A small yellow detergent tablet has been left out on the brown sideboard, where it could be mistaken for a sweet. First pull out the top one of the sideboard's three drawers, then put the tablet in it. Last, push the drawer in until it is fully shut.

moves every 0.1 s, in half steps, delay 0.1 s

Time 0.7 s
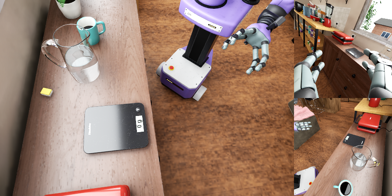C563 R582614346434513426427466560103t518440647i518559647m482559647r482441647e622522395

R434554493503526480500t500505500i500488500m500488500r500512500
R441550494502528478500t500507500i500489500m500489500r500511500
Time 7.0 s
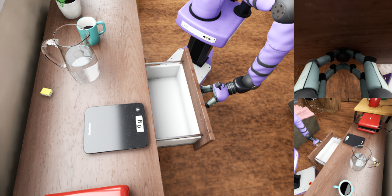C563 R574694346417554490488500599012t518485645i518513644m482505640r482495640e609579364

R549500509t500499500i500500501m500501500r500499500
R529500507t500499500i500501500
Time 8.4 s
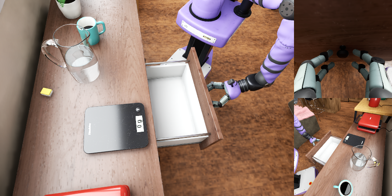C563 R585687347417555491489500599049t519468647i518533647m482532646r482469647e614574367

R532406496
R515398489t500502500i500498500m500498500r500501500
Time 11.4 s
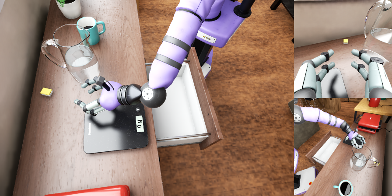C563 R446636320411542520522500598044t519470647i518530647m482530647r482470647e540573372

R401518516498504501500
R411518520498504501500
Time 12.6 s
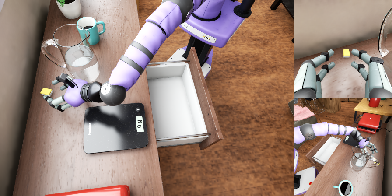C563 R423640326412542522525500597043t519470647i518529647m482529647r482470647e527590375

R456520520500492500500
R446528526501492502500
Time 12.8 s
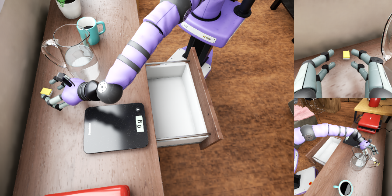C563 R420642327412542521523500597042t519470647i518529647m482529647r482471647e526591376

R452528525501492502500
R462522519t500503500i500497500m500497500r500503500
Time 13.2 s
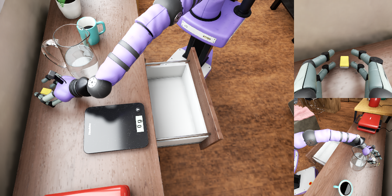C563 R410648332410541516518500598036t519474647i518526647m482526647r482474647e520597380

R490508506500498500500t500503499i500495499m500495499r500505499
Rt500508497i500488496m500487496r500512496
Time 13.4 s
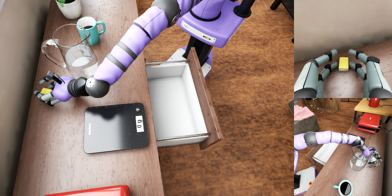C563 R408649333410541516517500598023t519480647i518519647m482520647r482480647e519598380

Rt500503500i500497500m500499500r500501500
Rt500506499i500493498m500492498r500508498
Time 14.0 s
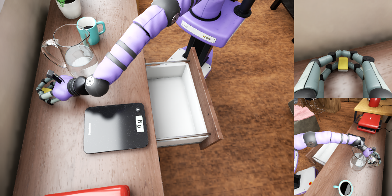C563 R408649333410541516517500599000t519492642i518504640m482518646r482482646e520598381

R522468490500504500500t500498501i500502502m500487496r500513496
R540462482500506500500t500492503i500511504m500496499r500503499
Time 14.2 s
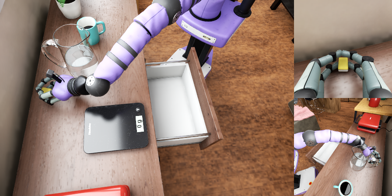C563 R410646333410541516518500598000t519492642i518504641m482518646r482482646e520596380

R546466476500504500500i500511504
R541478484500504500500t500497501i500506502m500493498r500507498
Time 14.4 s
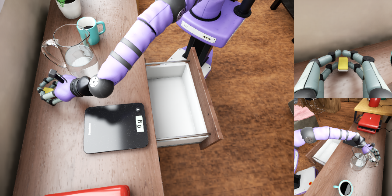C563 R416641329410541518519500598009t519486645i518511644m482519646r482481646e524590378

R526492490500504500500t500505498i500493498m500485495r500515495e507492496
Rt500512495i500484493m500478491r500523491
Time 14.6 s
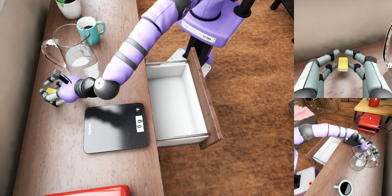C563 R419640328411541519521500598011t519485645i518513644m482519646r482481646e525589377

R501500502i500485493m500478491
Rt500505498i500492496
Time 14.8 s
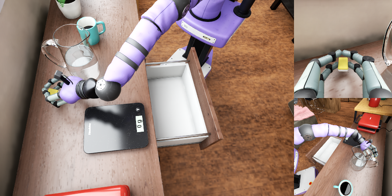C563 R419640328411541519521500598000t519492642i518504641m482518646r482482646e525589377

Rt500491504i500513506m500498501r500502501
R502498499
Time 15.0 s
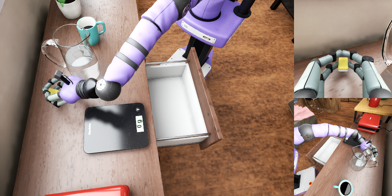C563 R419640328411540519521500598000t519491643i518505642m482519646r482482646e525589377

R516494491m500497501
R533488481m500495499r500504499
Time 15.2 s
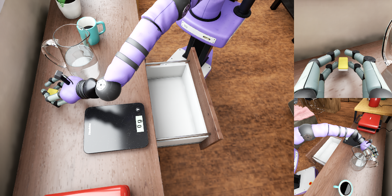C563 R420640328411541519521500598013t519485646i518514646m482520648r482481647e525589377

R559482474r500505499
R585480468m500494498
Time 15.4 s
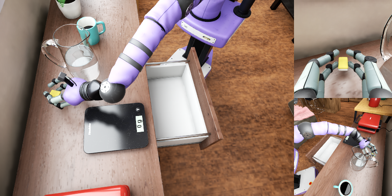C563 R427638324411541519521500598017t519483646i518517647m482519648r482481648e529584375

R598484470501496497500m500494498r500506499
R601488475499490494500m500493498
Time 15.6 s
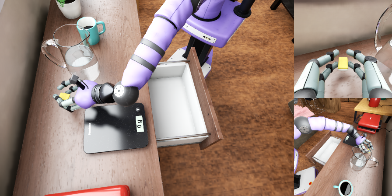C563 R438637320410541518519500598017t519483646i518517647m482519648r482481648e536577373

R603486483498484492500r500507498
R606488489498480488500m500493498r500508498
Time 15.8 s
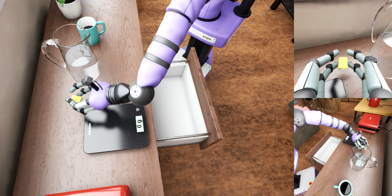C563 R447636318411543513515500599017t519483646i518517647m482519648r482481648e539573373

R608490497500474484500m500492497r500508497
R609492503500470484500r500509497
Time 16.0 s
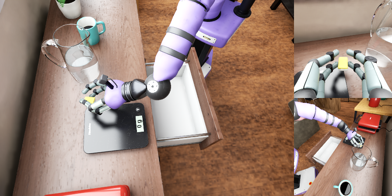C563 R462634317413549502503500600017t519483646i518517647m482519648r482481648e548557377

R610494507502470483500m500491497
R607496511504468482500m500491497r500509497
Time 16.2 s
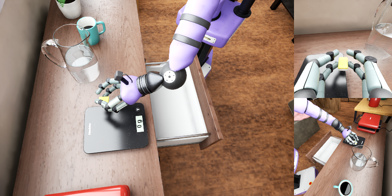C563 R474634317416554492491500600017t519483646i518517647m482519647r482481648e553548381

R603500511504466482500
R599504513504466482500m500490496r500510496e522444547
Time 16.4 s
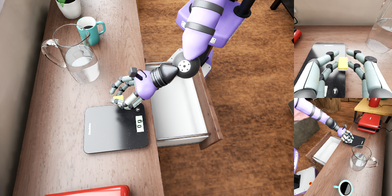C563 R486634318421559482478500597017t519483646i518517647m482519647r482481648e557540386

R597510514505468484500e517454543
R596516515506468485500m500489496r500511496
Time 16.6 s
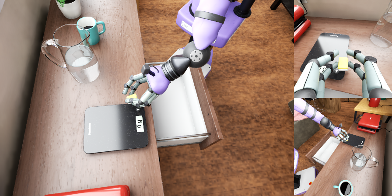C563 R497635320428564473466500594017t519483646i518517647m482519647r482481647e559535391

R597526514507466484500
R597536514507466484500m500488496
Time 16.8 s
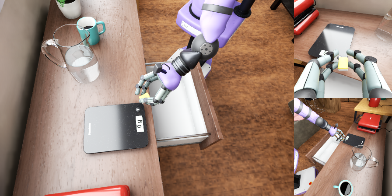C563 R505637321433567468456500590017t519483646i518517647m482519647r482481647e560533393

R589550512508468486500r500512496
R581566509509470488500
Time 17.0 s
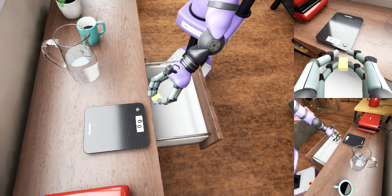C563 R519643322444573460443500582017t519483646i518517647m482519647r482481647e563531395

R566582507508474491500m500487496
R548592503507478492500r500513496
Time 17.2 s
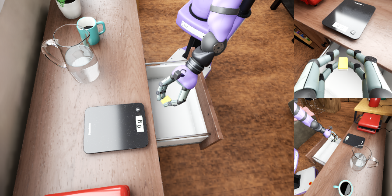C563 R527652323451576457434500575017t519483646i518517647m482519647r482481647e562533392

R527602499503484494500r500513495
R508606498503492496500m500486495
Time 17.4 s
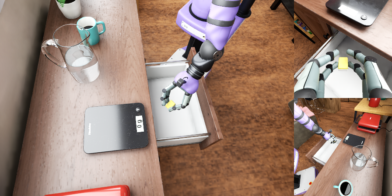C563 R529661323455578456430500572017t519483646i518517647m482519647r482481647e560536389

R489606492r500514495
R477604488m500485495e444592453
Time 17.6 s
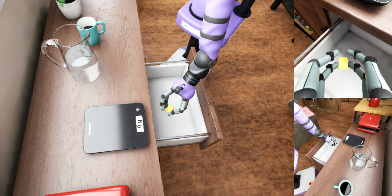C563 R529676322456578456429500570017t519483646i518517647m482519647r482482647e553549380

R469600485r500514495
R468594484r500515495
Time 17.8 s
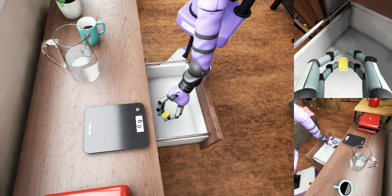C563 R526685321456579456429500570017t519483646i518517647m482519647r482482647e549555377

R472576483m500484495
R478554485
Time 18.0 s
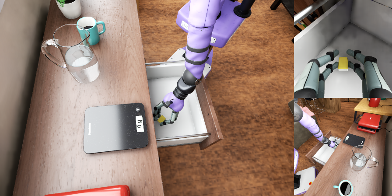C563 R522697318456579456429500570017t519483646i518517647m482519647r482482647e544569372

R484538488m500484494
R489526492m500483494r500516494
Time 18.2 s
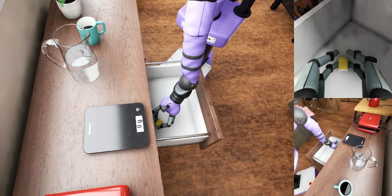C563 R521700317456579456429500570017t519483646i518517647m482518647r482482647e543571371

R492512498
Rr500517494
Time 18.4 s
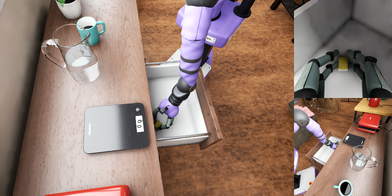C563 R520703316456578456429500570017t519483646i518517647m482518647r482482647e542575370

Rm500483493
Rm500482493
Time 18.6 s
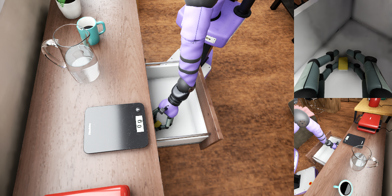C563 R520703316456578456429500570017t519483646i518517647m482518647r482482647e542575371

R500500500r500518494
Rt500494500i500506500m500489494r500511495
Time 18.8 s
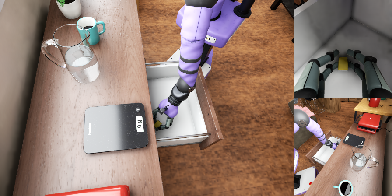C563 R520703316456578456429500570017t519483646i518517647m482518647r482481647e542575371

Rt500488500i500512499m500496495r500505495
Rm500498495r500503495
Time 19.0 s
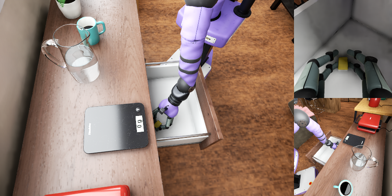C563 R520703316456578456429500570028t519478646i518521647m482519646r482481646e542575370

Ri500507500m500499497r500501497
Rm500500498r500499498
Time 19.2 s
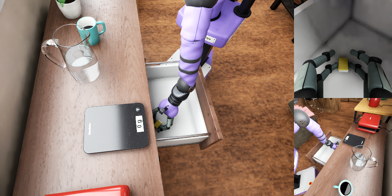C563 R520703316456578456429500570039t519472646i518527646m482520644r482481644e542575370

Rm500502500r500498500
Rm500503501r500497501
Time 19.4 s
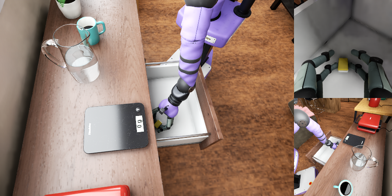C563 R520703316456578456429500570041t519471646i518528647m482520643r482479643e542575370

Rm500505502r500496502
Rm500506503r500494503
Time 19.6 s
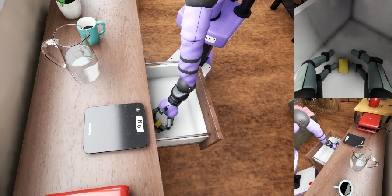C563 R519703316456578456429500570041t519471646i518528647m482523644r482478644e542575370

Rm500506502r500494502
R501498502
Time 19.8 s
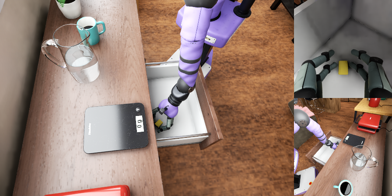C563 R520703316456578456429500570041t519471646i518528647m482526646r482474646e542575370

hold
R497500499
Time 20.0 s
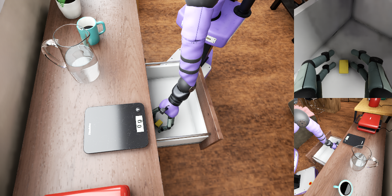C563 R520703316456578456429500570041t519471646i518528647m482528646r482472646e542575371

R493500499
R494500501
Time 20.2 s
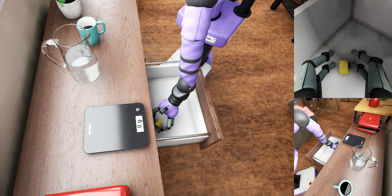C563 R520703316456578456429500570041t519471646i518528647m482528646r482472646e542575371

R497498502
R500498500
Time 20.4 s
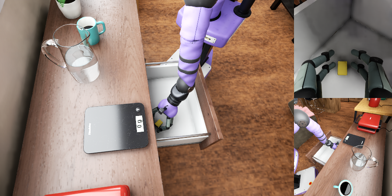C563 R519703316456578456429500570041t519471646i518528647m482528646r482472646e541575371

hold
hold
R507484505
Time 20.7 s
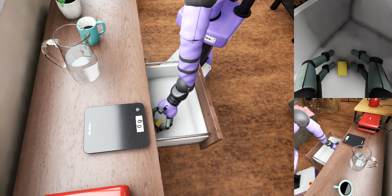C563 R519703316456578456429500570041t519471646i518528647m482528646r482472646e541575371

R516466512
R524444519
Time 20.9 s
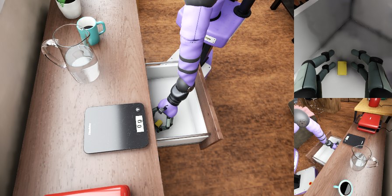C563 R520700317456578456429500570041t519471646i518528647m482528646r482472646e542571372

R533426525
R542416527e528420530
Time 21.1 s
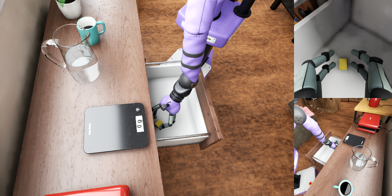C563 R523693319456578456429500570041t519471646i518528647m482528646r482472646e545563374

R551414526500500500500e537418534
R556414526
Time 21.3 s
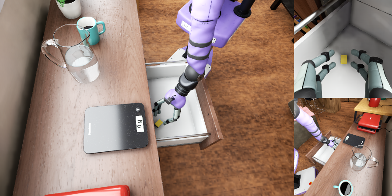C563 R528684322456578456429500570041t519471646i518528647m482528646r482472646e549554378

R558414525
R559418527500502500500
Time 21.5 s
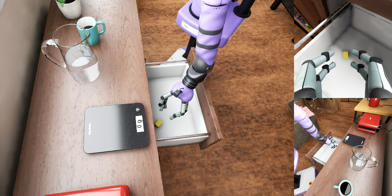C563 R534674325456578455429500570041t519471646i518528647m482528646r482472646e555545382

R563420526500504500500
R569424525497514504500
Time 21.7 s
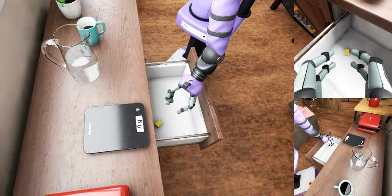C563 R539667328456578455429500570041t519471646i518528647m482528646r482472646e558541385

R574430525497526506500
R579442527495532507500
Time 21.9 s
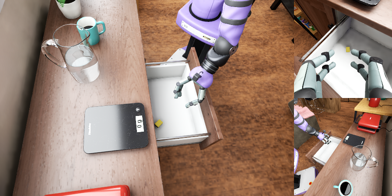C563 R549657331452576457434501575041t519471646i518528647m482528646r482472646e571532392

R580454528494534510500
R583472529495534512500
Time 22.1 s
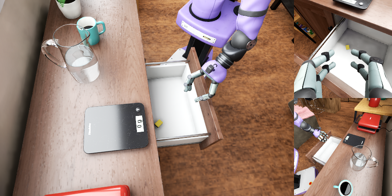C563 R555652334447575461441501581041t519471646i518528647m482528646r482472646e575530393

R586490530495536512500
R586516530495536512500
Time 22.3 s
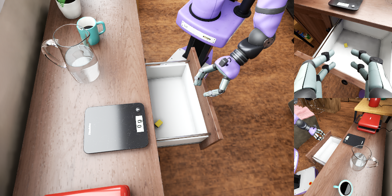C563 R567648338437571468455500589041t519471646i518528647m482528646r482472646e585532391

R582540532496534514500
R571564529497530515500
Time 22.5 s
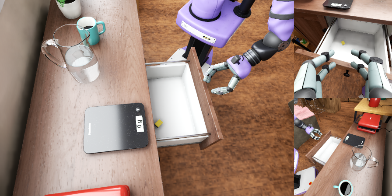C563 R573649341432568474465501594041t519471646i518528647m482528646r482472646e588534388

R555580524497528515500
R536588519496522514500e553600438
